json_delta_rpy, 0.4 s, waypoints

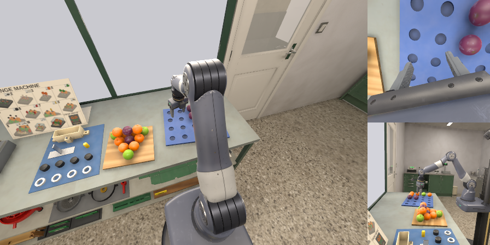R 603 -10 114, 9 4 -100, 31 -95 -1, 70. Base. Camera 16 131 703, 63 -19 -75, -29 -96 0

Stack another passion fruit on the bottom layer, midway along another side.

{"arm": {"position": {"x": 16.7, "y": -109.2, "z": -23.7}, "rotation": {"roll": -0.2, "pitch": 0.1, "yaw": -12.4}}, "base": {"forward": -0.1, "left": 0.1, "turn_left": 0.0}}
